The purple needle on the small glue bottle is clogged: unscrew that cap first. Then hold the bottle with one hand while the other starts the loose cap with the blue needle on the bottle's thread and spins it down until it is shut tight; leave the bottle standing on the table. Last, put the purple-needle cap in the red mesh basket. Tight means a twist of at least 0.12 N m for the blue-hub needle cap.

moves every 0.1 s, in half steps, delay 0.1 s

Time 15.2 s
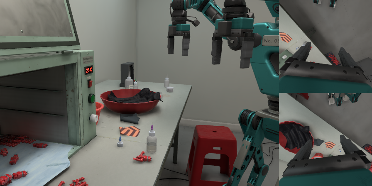C513 R543516524500600500549500413094e582450586 L567517425500600500549500413094e628475387

hold
R500504500 L500504500
R500514500e500514500 L500514500e500514500
R500528500e500530500 L500528500e500530500
R500540500e500540500 L500540500e500540500
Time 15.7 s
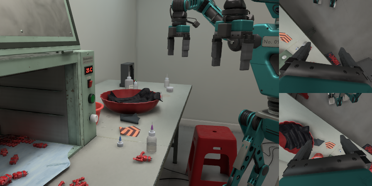C513 R543519524500600500549500413094e582453586 L567520425500600500549500413094e628479387

R500548500e498542499 L500550500e501544498
R500548500e498542499 L500550500e501544498
R500546500e498542499 L500544500e500542500
R500542500e500542500 L500540500e500542500
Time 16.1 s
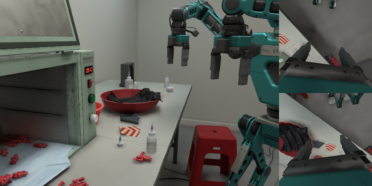C513 R543530524500600500549500413094e582462586 L567531426500600500549500413094e628488386

R500540500e500542500 L500540500e500542500
R500540500e500542500 L500540500e500542500
R500540500e500540500 L500540500e500540500
R500538500e500538500 L500538500e500538500
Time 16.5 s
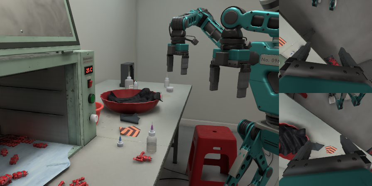C513 R543539524500600500549500413094e582472586 L567540426500600500549500413094e628498386

R500536500e500538500 L500538500e500538500
R500538500e500538500 L500538500e500538500
R500536500e500538500 L500536500e500536500
R500526500e503536499 L500526500e499532502
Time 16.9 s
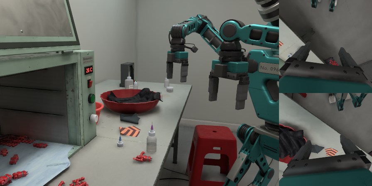C513 R543547524500600500549500413094e582480586 L567548426500600500549500413094e628506386

R500512500e504524499 L500512500e501520503
hold
hold
hold
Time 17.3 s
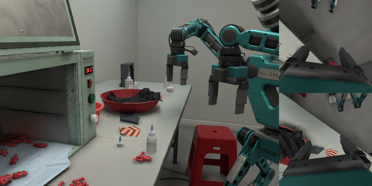C513 R543549524500600500549500413094e583483586 L567549426500600500549500413094e628508387

hold
hold
Re492512506
Re481528513
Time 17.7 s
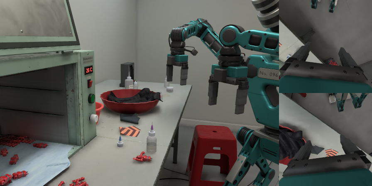C513 R543549524500600500549500413094e582484586 L567550426500600500549500413094e628509387

Re477538518
Re476540515
R500502500500500500462e479538514 L500502500500500500472
R500504500497502501500e490528511 L497502501502498501500
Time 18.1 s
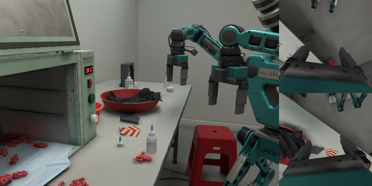C513 R543549524500600500548500413094e577493590 L567550426500600500549500413094e628508387

R500506500494504500500 L497504501506494500500
R499508502487508500500 L495506503511490499500
R497510501483512501500 L492510506513486500500
R497516503479516500500 L489512509516482501500
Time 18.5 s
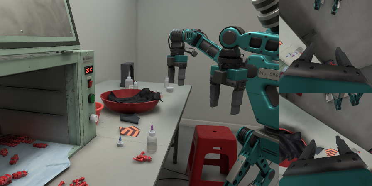C513 R543551524499600491543492410058e578499594 L566551426500600507555506417066e628511386

R496518505475518500500 L487514508521478500500
R496518505470520501500 L485516508523476501500
R496518505470520501500 L484516510523476501500
R497520503471520499500 L484516510525474502500
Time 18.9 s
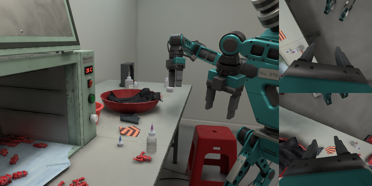C513 R542554525496595470530473408056e579521604 L563555428496597523569519430066e629516383

R497520503471520499500e500668500 L484516510525474502500
R496520505470520501500e514654488 L485514508525476502500
R494520506472522502500e523626480 L483514507525476502500
R494518500475522498500 L483516507525474502500
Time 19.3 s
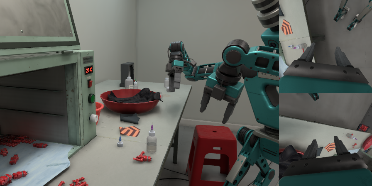C513 R541559527489586450515452413056e582555602 L559558430489591540580532449066e632522380

R492514493478524497500 L482516509523474501500
R489510482484524497500 L482514509523476501500
R485508470491524495500 L482514509525476500500
R481504456499526491500e473466500 L483514507525474500500
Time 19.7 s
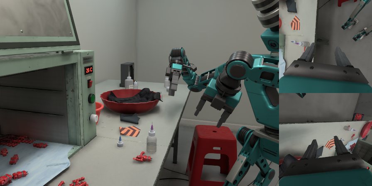C513 R539561523482580443498441419056e584563600 L555561432480582553588539472066e634528378

R481500450504528489500e461438504 L484512505523476501500
R483500455505524491500 L486510504518480502500
R486500464504518493500e470432503 L489510503515484501500
R486500470502516492500e467466485 L491508503515486501500
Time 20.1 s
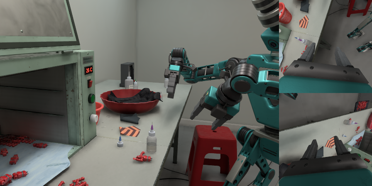C513 R535562513478583449479445419056e576548600 L552564433470574561590542493066e637533376

R484500465505518491500e449510456 L490508505515486501500
R482498452506522489500e432542423 L486510504518482502500
R481498443508526488500 L484512505521478500500
R479498441508528488500 L484512505523476501500
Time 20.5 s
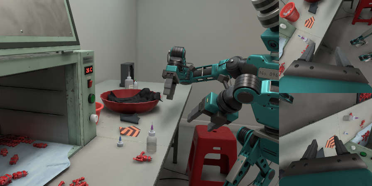C513 R531562503477587457461451422056e563553585 L549566434461565565590542511066e640537375

R478498438508528488500 L482512505525474502500
R478498438508530488500e451490417 L480514502525474502500
R480498439508530488500e458470423 L482514505525476502500
R480498439508530488500e464474421 L482512505523476501500
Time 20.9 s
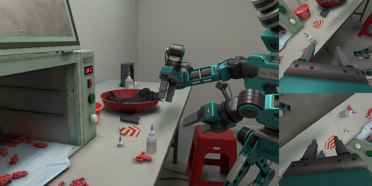C513 R526561489478592468440461430056e552552566 L545569435448552568585539536066e643544374

R480498439509528486500e470470425 L482512503523474501500
R480498439509528486500e474460431 L482514503525474502500
R480498439508530488500e479452434 L483514501525476502500
R480498437508530488500e484450432 L481512500525476502500
